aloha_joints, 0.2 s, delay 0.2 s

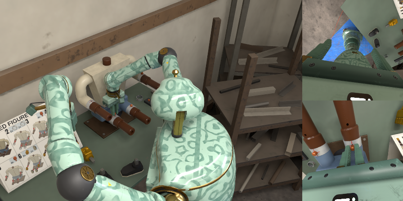R joints -30 111 12 102 124 -74 72, 397 -483 167, 0 0 -100, 57 82 0, 12. L joints 139 20 -96 83 -97 131 -163, 403 83 512, 0 0 -100, 0 -100 0, 110. Torso joints 389. Base. Camera 29 788 1268, 11 -78 -61, -99 -15 2
[2.429, 0.357, -1.680, 1.447, -1.698, 2.292, -2.837, 1.00, -0.531, 1.940, 0.202, 1.776, 2.159, -1.286, 1.263, 0.11, 0.389, 0.000, 0.000, 0.000]

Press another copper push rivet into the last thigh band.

[2.429, 0.357, -1.680, 1.447, -1.698, 2.293, -2.837, 1.00, -0.564, 1.941, 0.210, 1.773, 2.140, -1.256, 1.257, 0.06, 0.389, 0.000, 0.000, 0.000]
